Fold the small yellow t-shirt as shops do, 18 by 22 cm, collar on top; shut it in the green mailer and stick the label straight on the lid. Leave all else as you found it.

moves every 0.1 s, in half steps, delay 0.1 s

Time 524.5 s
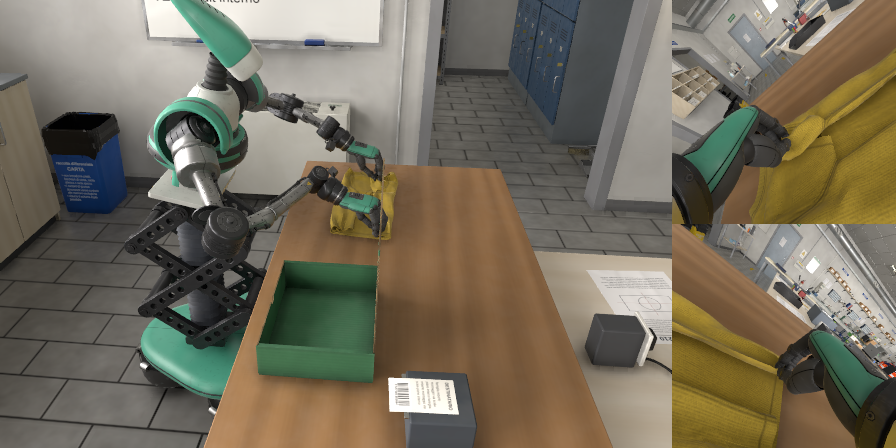C529 R530693584537593492591463482000t515546621i521554625m505553624r487549622l472551609e437662524 L531691661528596494406528517000t519447619i520436627m505451622r487450622l472448609e457658745

R494500500501500502500t504524487i498482492m500493497r500502500l500502501 Lt500484490i500525490m500502499r500498500l500498500
R496500499501500504500t502506498i499494497m499499500r500506500l500506501 L496500499501500502500t497502501i500515496m500496502r500494500l500494500
R498498501501500504500t500488503i498506500m499507501r500513500l500512500 L496498499t495519505i500503498m499488503r500489500l500490500
R496496501501500504500t499490503i496504500m499503501r500507500l500505500 L496498499501500502500t493518505i498506498m499490503r500494500l500494500
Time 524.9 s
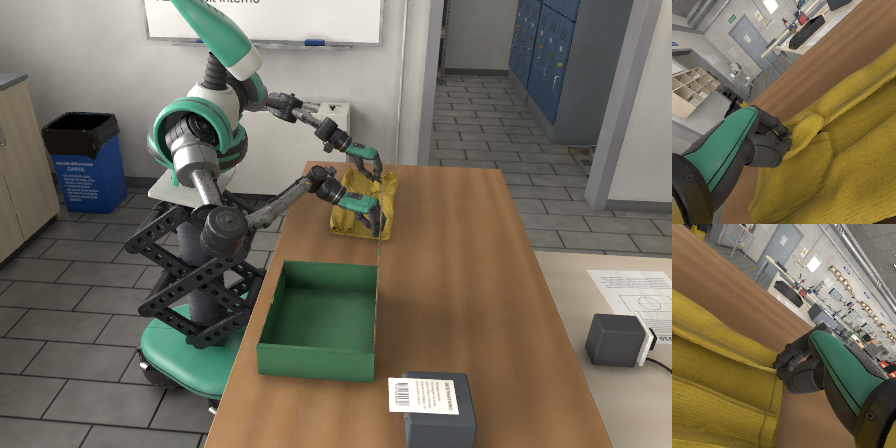C529 R529693584535593493592464482000t515546622i524554625m504555625r487553622l472555610e437661523 L530692661528596495406528517000t520448619i522437627m505450623r487447622l472445609e457658746

R494494502502500506500t501482503i497509500m500508500r500509500l500506499 L494498502501500504500t494524505i499499498m499486503r500491500l500493500
R494494500501500508500t500492501i499503500m500502500r500501500 L494496502499500504500t498511502i500499500m500496501r500498500l500497500
R494494502501500508500t500492500i500507500m500507500r500506500l500508500 L492492503500500506500t500508500i500493500m500493500r500493500l500492500
R492492503501500508500t500499500i501501500m500502500r500502500l501504500 L492492501502500506500t501500499i500497500m500500499r500498500l500497500
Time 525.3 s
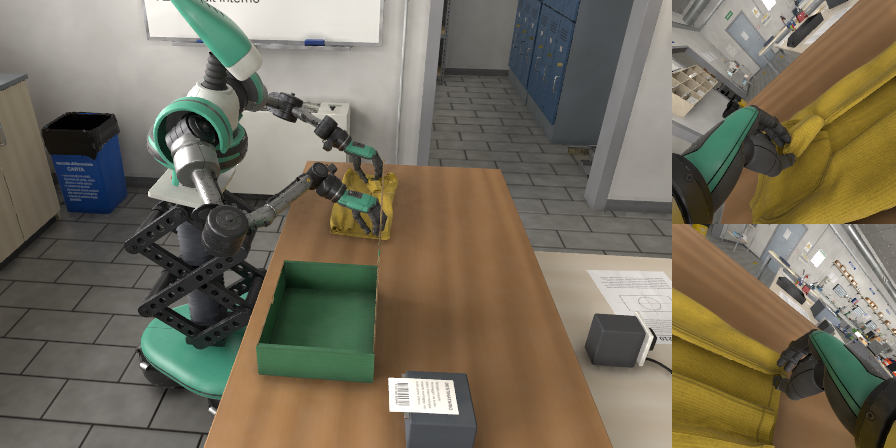C529 R528692584531595494593468482016t515531625i520562625m504561625r487561622l472562609e437660523 L529691661525597495405526517018t514471625i521439625m504437626r487438622l472437609e457657746

R492486501501500510500t500495500i500507500m500507500r500507500l501508500 L494486502503502508500t501504500i500493500m500494500r500493500l500493500
R493478498502498512500t500499500i500502500m500502500r500503500l500503500 L496480501501504510500t500501500i500497500m500498500r500497500l500498500
R496464495503496514500t500493500i500507500m500507500r500507500l500507500 L498466507502506512500t500507500i500493500m500493500r500492500l500492500
R497452492503494516500t500498500i500501500m500501500r500502500l500502500 L498454507503508514500t500502500i500498500m500498500r500498500l500498500
